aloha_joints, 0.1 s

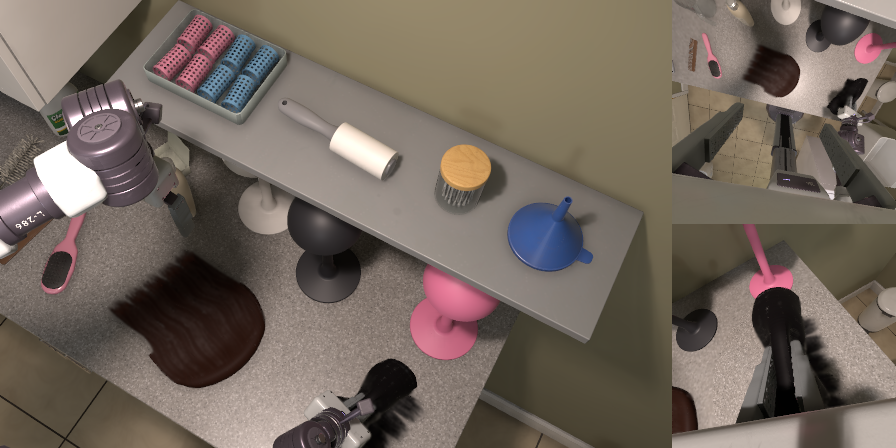R joints 5 15 -10 131 -43 -98 73, 484 -210 160, 64 -20 -74, -29 -96 0, 18. L joints 154 3 -145 71 -85 73 127, 491 155 603, 0 0 -100, 0 -100 0, 104. Torso joints 931. Camera 242 -297 1473, 37 22 -90, 50 -87 -1
[2.687, 0.048, -2.523, 1.241, -1.484, 1.275, 2.214, 1.00, 0.085, 0.257, -0.177, 2.284, -0.751, -1.707, 1.267, 0.18, 0.931]

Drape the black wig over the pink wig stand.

[2.686, 0.049, -2.522, 1.241, -1.484, 1.273, 2.215, 1.00, 0.135, 0.433, -0.353, 2.193, -0.883, -1.608, 1.637, 0.09, 0.931]
